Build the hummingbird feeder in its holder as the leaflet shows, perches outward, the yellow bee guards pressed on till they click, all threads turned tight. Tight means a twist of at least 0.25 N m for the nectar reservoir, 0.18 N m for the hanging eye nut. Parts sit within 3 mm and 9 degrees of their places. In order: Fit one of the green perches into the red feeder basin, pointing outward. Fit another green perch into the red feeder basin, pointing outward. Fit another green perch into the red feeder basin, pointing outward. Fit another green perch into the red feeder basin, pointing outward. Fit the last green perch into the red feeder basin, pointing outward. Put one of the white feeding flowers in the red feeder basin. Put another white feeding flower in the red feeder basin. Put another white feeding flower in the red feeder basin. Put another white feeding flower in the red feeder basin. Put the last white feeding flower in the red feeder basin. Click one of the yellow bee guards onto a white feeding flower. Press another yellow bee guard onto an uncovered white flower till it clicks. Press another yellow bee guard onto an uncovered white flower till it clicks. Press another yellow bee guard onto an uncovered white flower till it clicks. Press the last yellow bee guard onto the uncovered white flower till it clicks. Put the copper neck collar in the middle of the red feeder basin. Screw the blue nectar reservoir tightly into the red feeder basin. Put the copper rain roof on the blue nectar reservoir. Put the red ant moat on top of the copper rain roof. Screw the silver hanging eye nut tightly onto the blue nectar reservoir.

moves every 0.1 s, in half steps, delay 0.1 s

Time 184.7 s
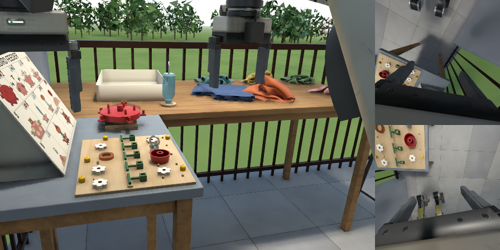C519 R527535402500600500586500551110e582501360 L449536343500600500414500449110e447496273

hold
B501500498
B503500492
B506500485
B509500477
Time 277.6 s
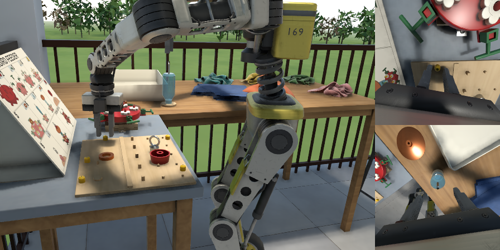C519 R481536580500600500510500600076e534473629 L440590465501600500600499502027e484504417

L500504500
hold
L500500500501500502473
L500500500
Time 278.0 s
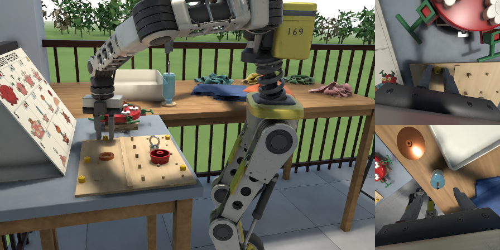C519 R481536580500600500510500600076e534473629 L440592465501600500600499502027e483505417

hold
hold
hold
hold
L499478503
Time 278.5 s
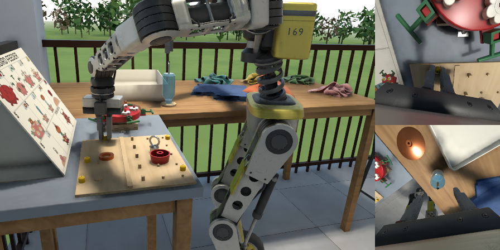C519 R481536580500600500510500600076e534473629 L440592465500600500600500502013e484505417

L497456507
L495444525e491468511
L492444546
L487448571
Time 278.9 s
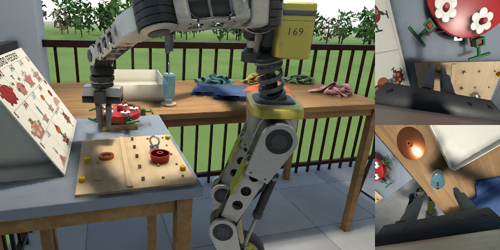C519 R481536580500600500510500600076e534473629 L439583469500600500600500502013e483501417

L483454588
L482458596
L481456599
L482458596
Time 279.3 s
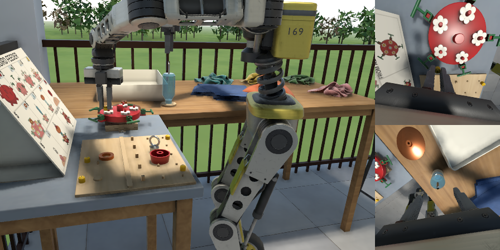C519 R481536580500600500510500600076e534473629 L436573488500600500600500502013e478497430

L484464589
L486488576
L487512561
L494532535
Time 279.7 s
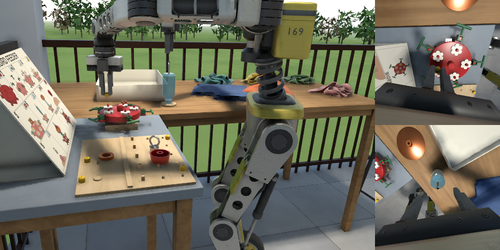C519 R482536580500600500510500600076e534473629 L432568506500600500600500502013e474496447

L497536514
L498524501
hold
hold
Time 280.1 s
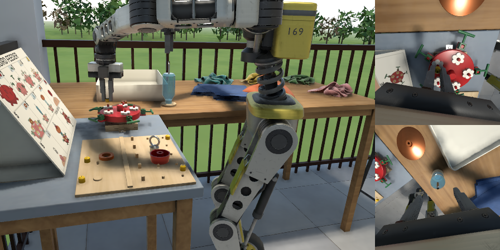C519 R481536580500600500510500600076e534473629 L431573509500600500600500502013e474500453

hold
L501504502
L501508502
L503516501
L502522499
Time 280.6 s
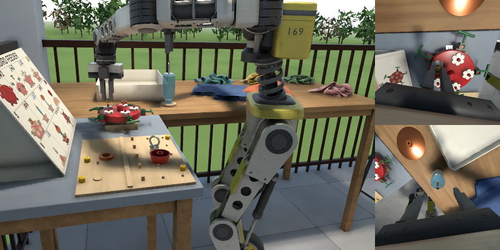C519 R481536580500600500510500600076e534473629 L432574509500600500600500502013e474501454

L500524500
L500522500
L500516500
hold
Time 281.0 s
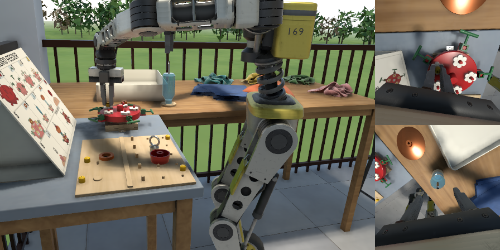C519 R482536580500600500510500600076e534473629 L432577509500600500600500502013e474503454

hold
L502516499
L502510499
L502500499
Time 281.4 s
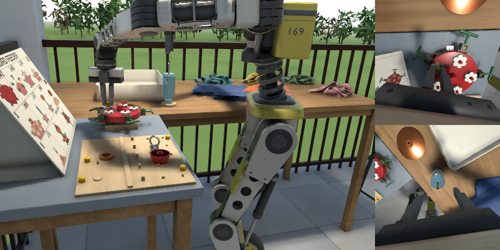C519 R482536580500600500510500600076e534473629 L432577509499600500600501501014e474503454

L500494500
L500492500
hold
hold
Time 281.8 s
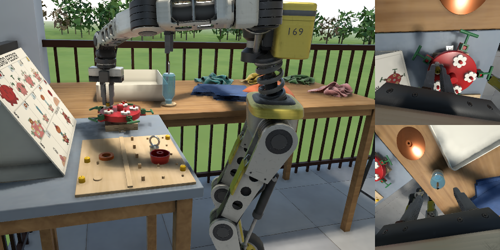C519 R481536580500600500510500600076e534473629 L432577509500600500600500501014e474502454

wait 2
L500502500
L500504500
L500504500
L500502500499500498512
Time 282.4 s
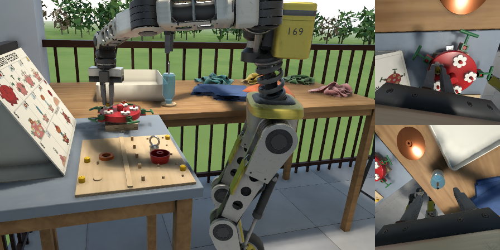C519 R481536580500600500510500600076e534473629 L432577509500600500600500502013e474503454

hold
hold
hold
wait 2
L501478494
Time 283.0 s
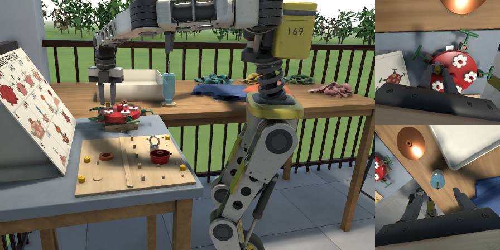C519 R481536580500600500510500600076e534473629 L432577509500600500600500502025e474503454

L501456483
L502460456
L507482431
L508500406
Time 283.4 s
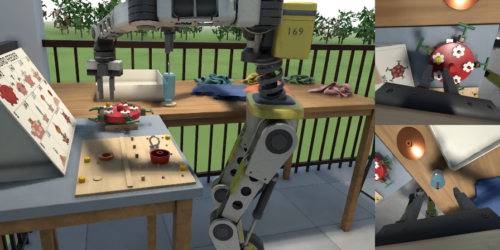C519 R482536580500600500510500600076e534473629 L432570503500600500600500502025e474499449

L507508390e518486404
L509512382
L510512381
L509512379
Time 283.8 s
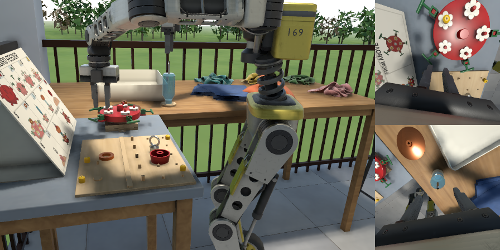C519 R481536580500600500510500600076e534473629 L434572479500600500600500501025e478496429

L509512379
L509514379
L509514379
L509512382
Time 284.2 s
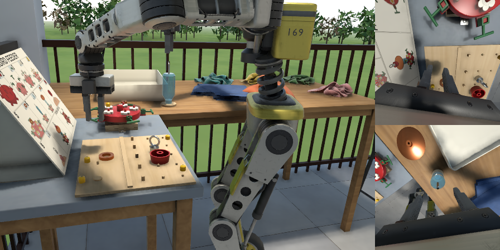C519 R481536580500600500510500600076e534473629 L436575452500600500600500501025e487497410

L508514389e545496449
L508524406
L507536426
L503546457
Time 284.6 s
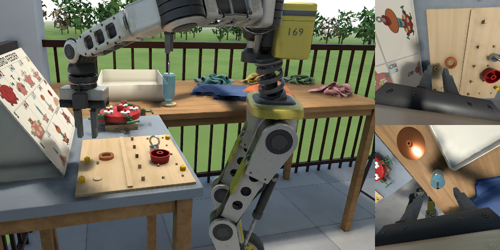C519 R482536580500600500510500600076e534473629 L438579430500600500600500501025e497497399

L501544483
L501528497
hold
hold
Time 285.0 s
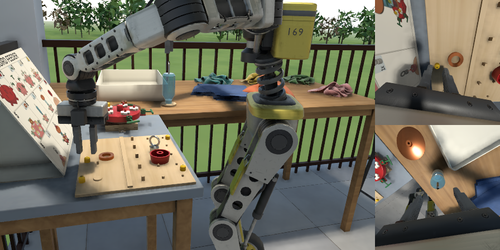C519 R481536580500600500510500600076e534473629 L438587426501600500600499501025e497501399

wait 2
L500510500
L500522500
L500526500
L497522499
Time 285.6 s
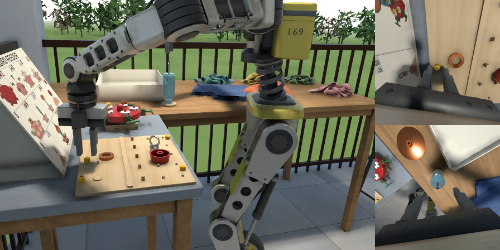C519 R481536580500600500510500600076e534473629 L438589426501600500600499501025e497502399

L498512501
hold
hold
L500500500500500500474
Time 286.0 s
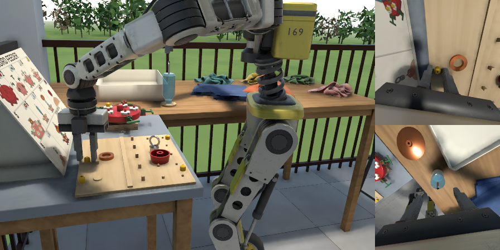C519 R481536580500600500510500600076e534473629 L438592426501600500600499502025e496503400

hold
hold
hold
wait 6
L499476503
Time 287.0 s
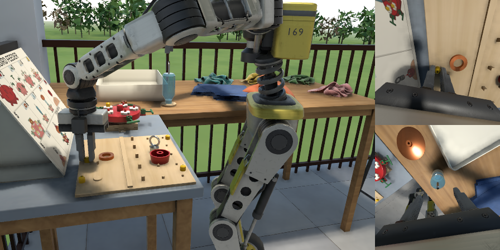C519 R481536580500600500510500600076e534473629 L438592426501600500600499501014e496503400

L499452510
L499442534
L498448563
L496458591
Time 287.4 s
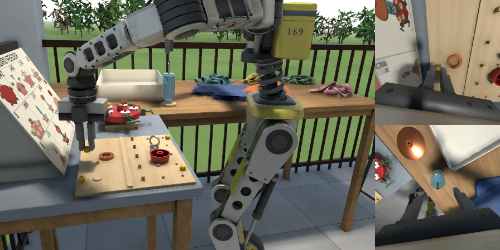C519 R482536580500600500510500600076e534473629 L438584430500600500600500502014e497500399

L495466609e461480542
L496470618
L495468620
L495468620
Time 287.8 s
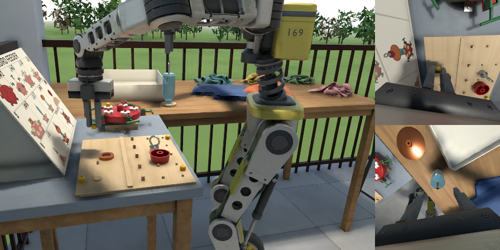C519 R481536580500600500510500600076e534473629 L437576452500600500600500502014e489496408

L497468619
L496470618
L495472613
L497488598
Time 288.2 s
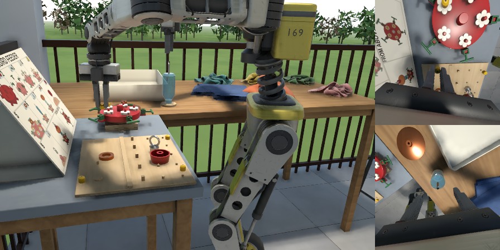C519 R481536580500600500510500600076e534473629 L436569478501600499600499502014e480495424

L498506578
L499528546
L499540520
L499528503
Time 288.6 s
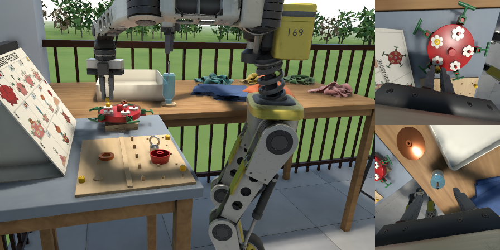C519 R481536580500600500510500600076e534473629 L436569495501600499600499502014e475496438

L500510500501502502500
hold
hold
L499512498
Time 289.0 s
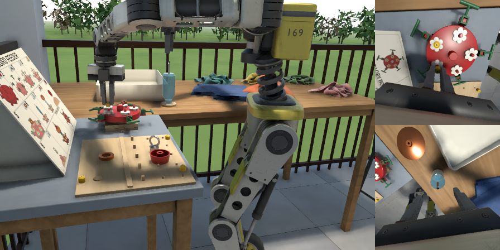C519 R481536580500600500510500600076e534473629 L436573495500600500600500501014e475498438

L500524500
L501528502
L501526502
L500516500
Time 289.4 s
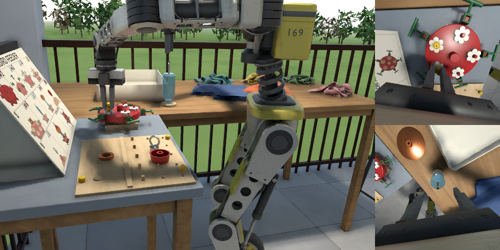C519 R481536580500600500510500600076e534473629 L436577495500600500600500501014e475500439

hold
hold
L500504500
L500494500
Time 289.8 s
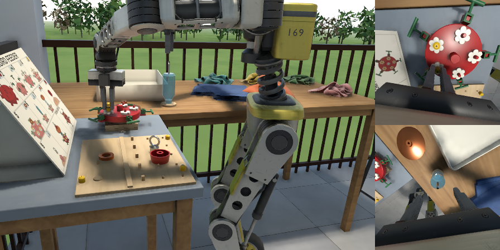C519 R482536580500600500510500600076e534473629 L436577495500600500600500501014e475501439

L500492500
hold
hold
hold
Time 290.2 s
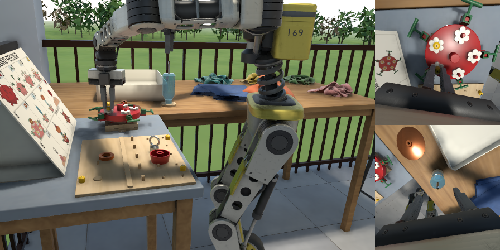C519 R482536580500600500510500600076e534473629 L436577495500600500600500501014e475500439

L499502498
L499504498
L500504500
L500502500500500500512
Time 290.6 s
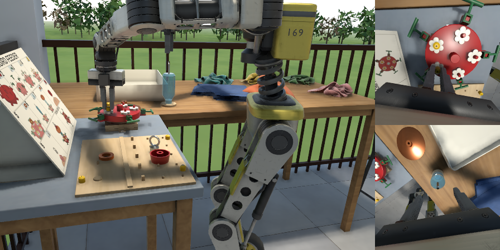C519 R481536580500600500510500600076e534473629 L436577495500600500600500501014e475501439

hold
hold
hold
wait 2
L504476499500496500500
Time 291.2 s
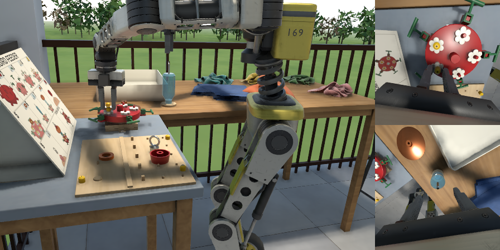C519 R481536580500600500510500600076e534473629 L436577495500600500600500501026e475501439

L516454495500490500500e502466482
L538458482500478500500
L563478468499464498500
L585496458499450498500
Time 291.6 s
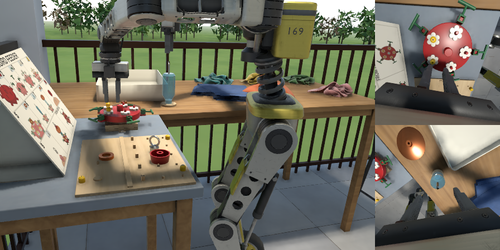C519 R482536580500600500510500600076e533473629 L442570493500600500599500513026e476495435

L601504453500442500500
L610510449500438500500
L611510446500436500500
L609512447499436498500e539498431
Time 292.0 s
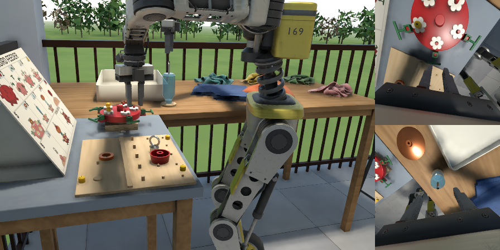C519 R482536580500600500510500600076e534473629 L463571482499600500585501553026e482493419

L604512451501438497500e540504440
L590522458501448497500e534514454
Re498500501 L570532468499460498500e524520467
L543542481499476498500e510520486
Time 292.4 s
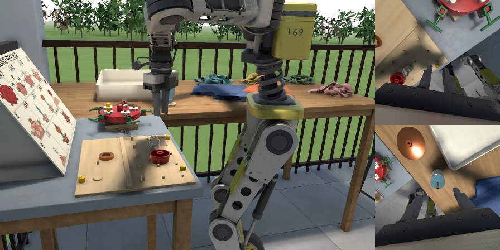C519 R481536580500600500510500600076e534473629 L484574473500600500556500583026e490494406

L519544492500490500500e502522496
L503528498
L500510500
hold
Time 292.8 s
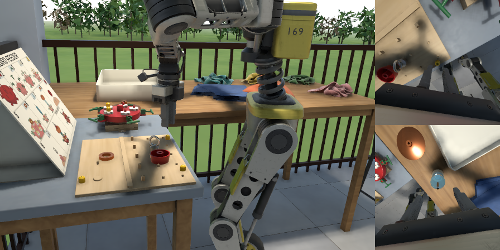C519 R481536580500600500510500600076e533473629 L488581471500600500549500587026e492499404

hold
L499520498499482498500
L499542498500466500500
L500548500500474500500
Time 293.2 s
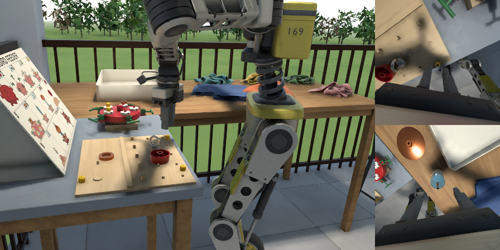C519 R481536580500600500510500600076e533473629 L488585471500600500541500591026e491500405

L501542502500490500500
L500526500
L500508500500498500474
hold
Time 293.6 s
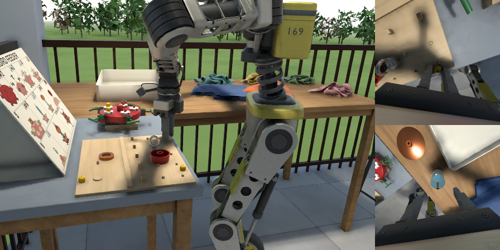C519 R481536580500600500510500600076e533473629 L488592471500600500533500594026e491505406

hold
hold
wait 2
L498480501
L493460504
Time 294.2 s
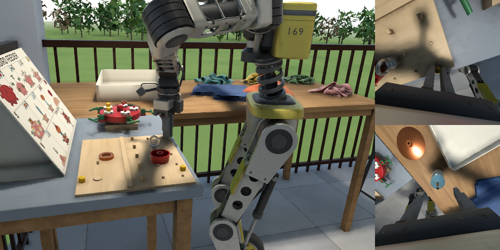C519 R481536580500600500510500600076e533473629 L488591471500600500533500594014e491505406

L477452513
L459456525e481472522
L439458538e470472539
L425460549e466474546
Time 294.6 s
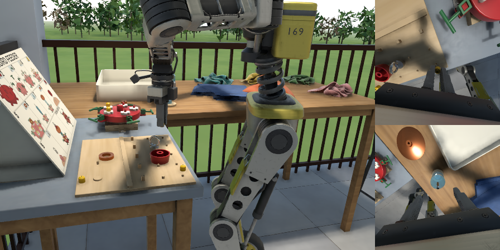C519 R481536580500600500510500600076e533473629 L481582475500600500533500594014e489500408

L420460553
L415460553
L417460552
L424464548
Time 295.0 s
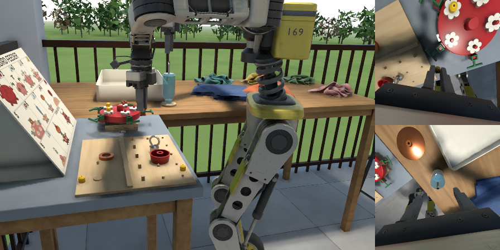C519 R481536580500600500510500600076e534474629 L463573486501600500533500594014e482496419

L437476542
L452494532
L470516517
L486530507
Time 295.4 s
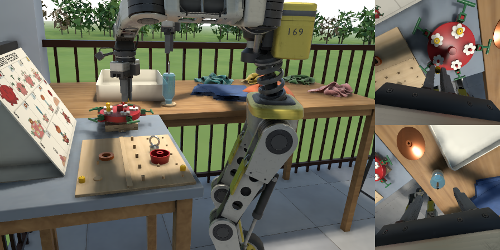C519 R481536580500600500510500600076e534474629 L451569494501600500533500594014e478495429

L496524501
hold
hold
hold
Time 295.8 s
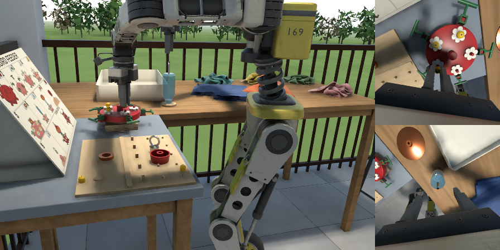C519 R481536580500600500510500600076e534474629 L450573495500600500533500594014e477497431

L500512500
L500524500
L500528500
L500526500
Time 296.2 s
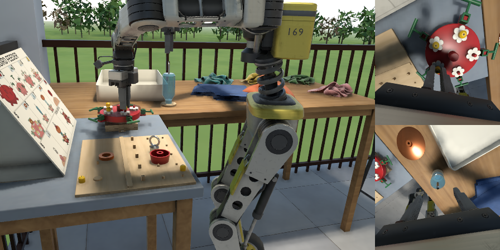C519 R481536580500600500510500600076e534474629 L450576494500600500533500594014e477499432

L500516500
hold
L500510500
hold
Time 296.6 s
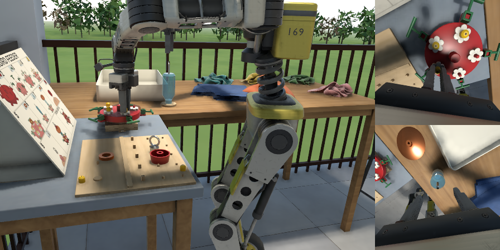C519 R482536580500600500510500600076e534474629 L450578494500600500533500594014e477500432

L500508500
L500502500
L500494500
L500492500
hold
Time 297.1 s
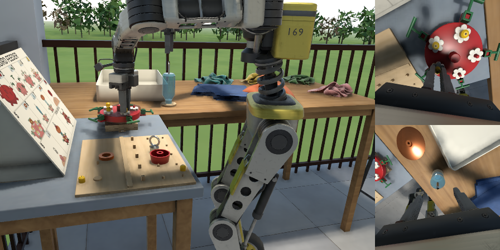C519 R481536580500600500510500600076e534474629 L450578494500600500533500594014e477500432

hold
hold
L500500500
L500504500
L500504500
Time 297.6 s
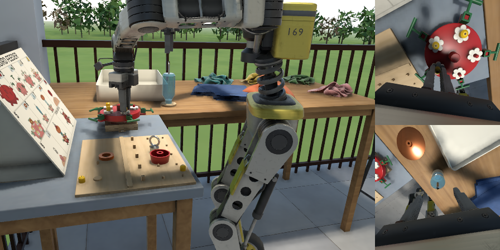C519 R481536580500600500510500600076e534474629 L450577494500600500533500594014e477500432

L500502500500500500512
hold
hold
hold
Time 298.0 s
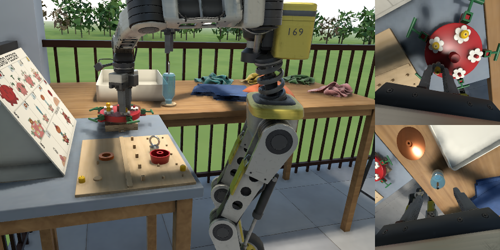C519 R481536580500600500510500600076e534474629 L450578494500600500533500594026e477500432

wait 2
L499476496
L498456487
L497456459
L495474431e522478442
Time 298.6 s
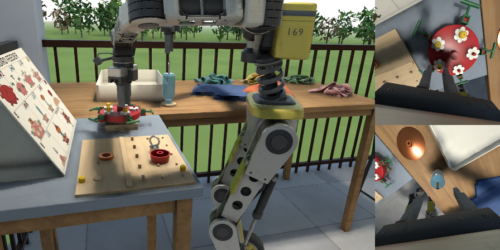C519 R481536580500600500510500600076e534474629 L450572492500600500533500594026e477497430

L493492409e530486430
L493504395e539494424
L492512386
L491512381
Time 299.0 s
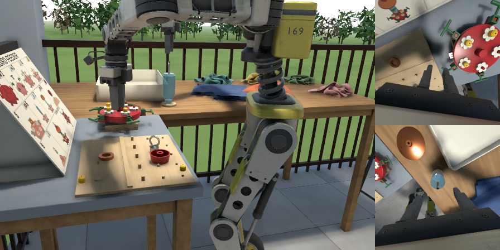C519 R482536580500600500510500600076e533473629 L448570472500600500533500594026e484494415

L490512380
L490512380
L491512381
L491512381
